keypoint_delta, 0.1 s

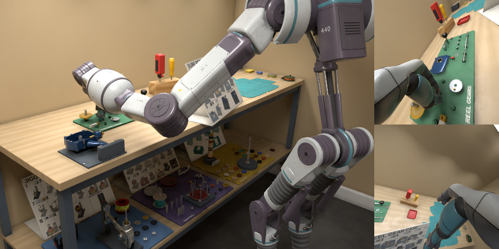R 165 18 1769, 0 100 0, -43 0 90, 119, tips 21 -14 152, 30 130 154, 6 130 155. L -365 554 1475, -1 100 4, 1 4 -100, 5, tips 21 -40 153, 23 -77 155, 9 -54 93. Base. Camera 584, 1 37 93, 100 -3 0

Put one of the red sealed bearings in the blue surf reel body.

Rt500500500 L500500500500500505500501495t501492497i501508497m500501496 B500500500
